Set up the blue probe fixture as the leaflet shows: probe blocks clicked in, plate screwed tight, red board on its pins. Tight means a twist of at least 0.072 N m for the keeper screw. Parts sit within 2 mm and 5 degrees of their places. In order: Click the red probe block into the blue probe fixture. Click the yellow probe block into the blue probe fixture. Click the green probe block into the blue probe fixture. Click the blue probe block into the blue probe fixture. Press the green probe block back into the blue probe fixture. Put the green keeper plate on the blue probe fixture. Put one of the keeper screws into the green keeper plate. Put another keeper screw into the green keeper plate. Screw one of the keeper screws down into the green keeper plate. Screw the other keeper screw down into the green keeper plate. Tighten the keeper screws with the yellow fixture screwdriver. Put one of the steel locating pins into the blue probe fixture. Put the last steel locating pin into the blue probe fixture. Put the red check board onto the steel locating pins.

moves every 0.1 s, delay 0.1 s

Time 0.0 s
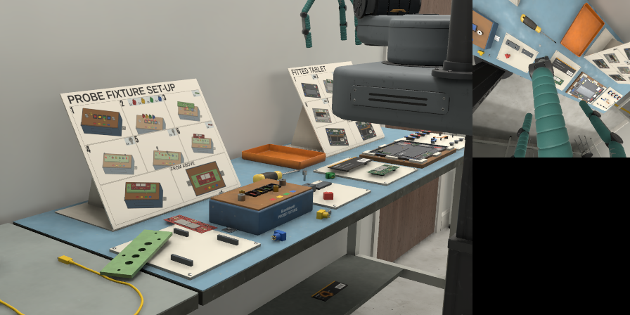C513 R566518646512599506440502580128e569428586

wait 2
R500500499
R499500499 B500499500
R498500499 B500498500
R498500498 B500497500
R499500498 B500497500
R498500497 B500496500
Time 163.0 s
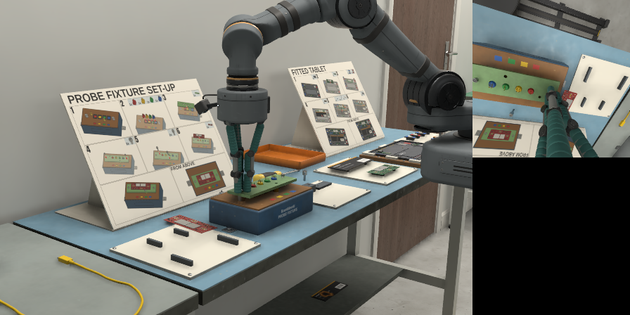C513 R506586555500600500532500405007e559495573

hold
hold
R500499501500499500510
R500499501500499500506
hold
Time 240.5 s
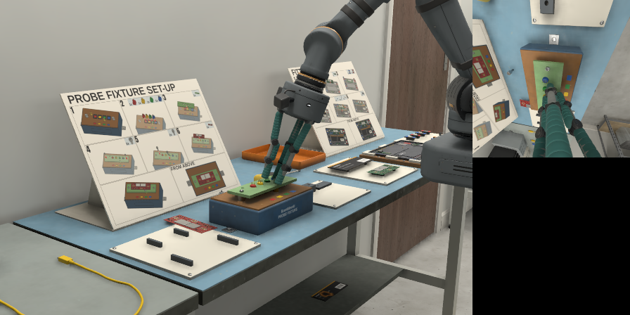C513 R524584572466594495593534512022e594477572

R500485501
hold
hold
hold
R491499507507482501506
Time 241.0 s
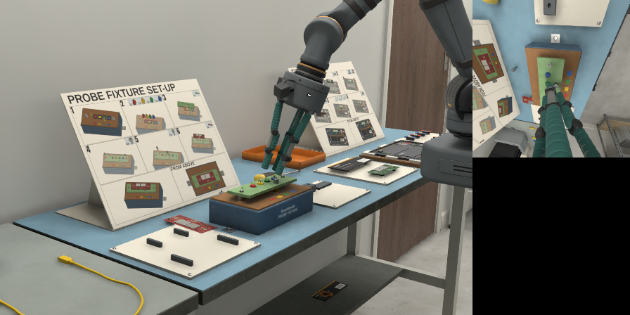C513 R524579572466594495593534512022e597476572

R482499514513465502500
R477500517515458502500
R477500517516458502500
R478499517516458502500
R479500517516458502500
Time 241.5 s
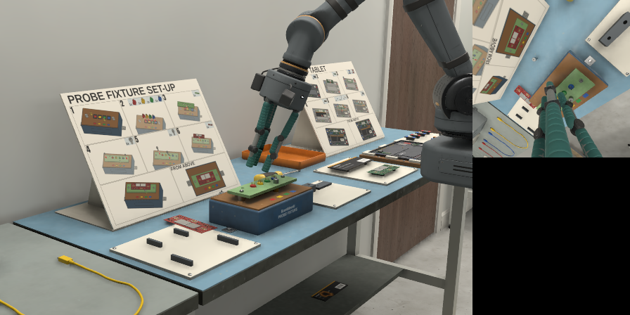C513 R514578579466594497564526573028e589477577

R478500518515458502500
R478500517515457502500
R479501517516457501500
R480503516516458502500
R481510515515459502500e482510512
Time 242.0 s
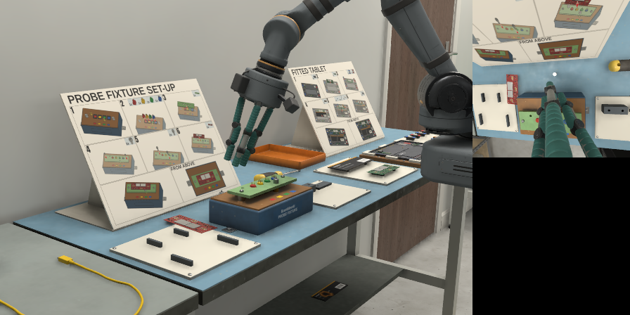C513 R502579589466594498490499600028e579479585

R483518513514463501500
R489526508509476501500
R495529503504489501500
R500519501
R501506500
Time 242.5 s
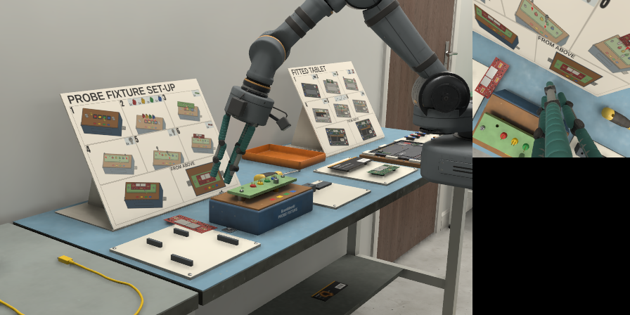C513 R496591593466594498447482583028e569485590

R501500500
hold
R500502500
R497509500
R494516500499500500500
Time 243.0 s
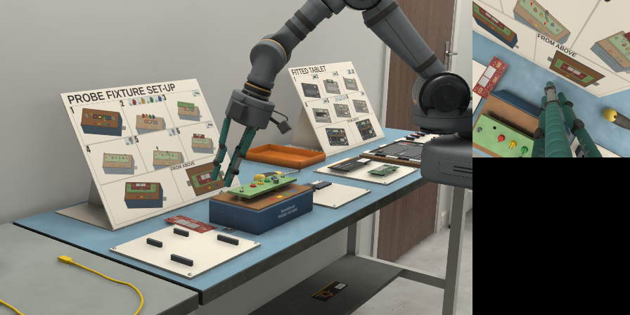C513 R496592593465594498448482583028e568486590

R493517500
R496513500
R499506499
R500502500
hold
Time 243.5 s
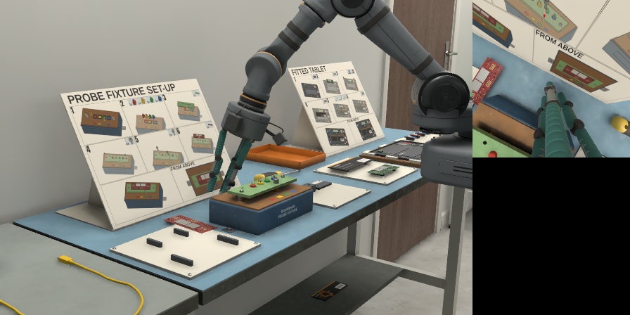C513 R494598593466594498448483583028e563490591

hold
R500500500500500500484
R499500499500501500500
hold
R500500500
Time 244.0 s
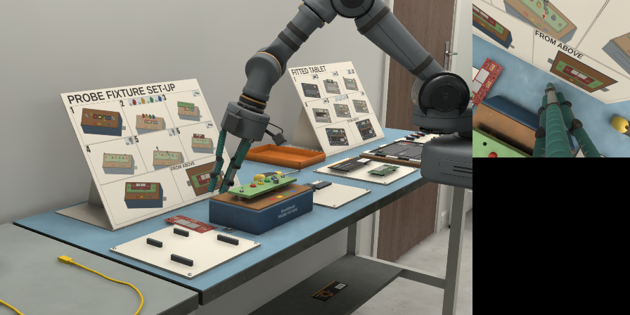C513 R494598593466594498448483584018e563490591

hold
R500497500
R500484499500499500500
R501469498500498500500
R503460494500495499500
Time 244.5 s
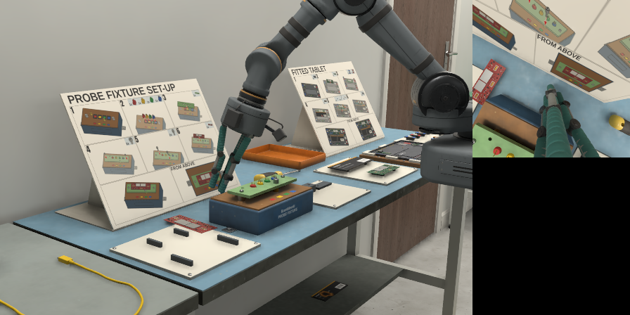C513 R494594593465594498447483583015e564489590

R505458488500492499500
R508464478500490499500
R511472468500489500500
R514484460500488500500
R516494456500489499500
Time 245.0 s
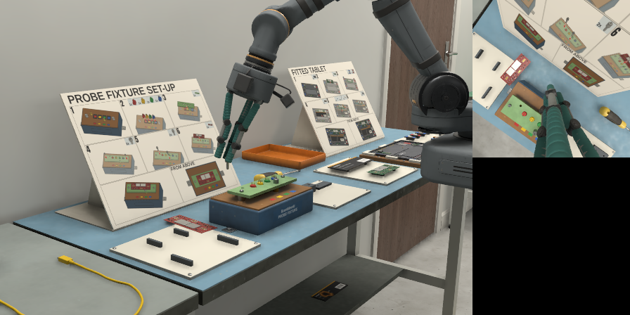C513 R498575582466594492435482574015e575480588

R516500456500490499500
R514502459499491500500
R510508472499494501500
R506513485500497500500
R502510495
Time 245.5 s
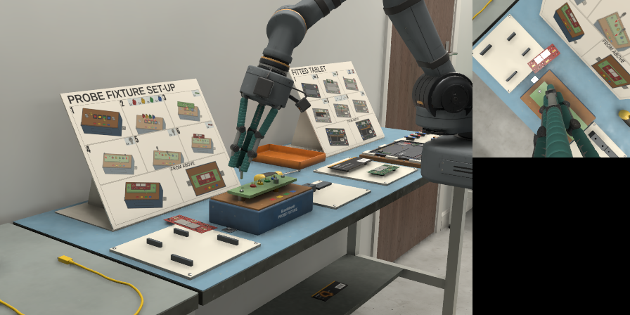C513 R505576562468594487424482563015e580478579

hold
hold
hold
R499502500
R499504500499500500500
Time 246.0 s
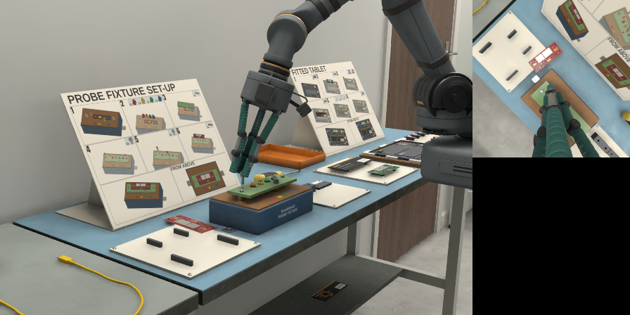C513 R505578562468594487424483562015e579479578

R500504500
R500503500
R500503500
R500504500
hold
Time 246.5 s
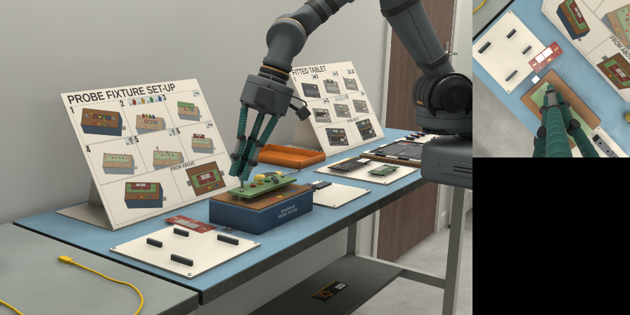C513 R505580562468594486424483563015e578480579

R500501500
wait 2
R500503500
R500506500
R500507500
R500507500
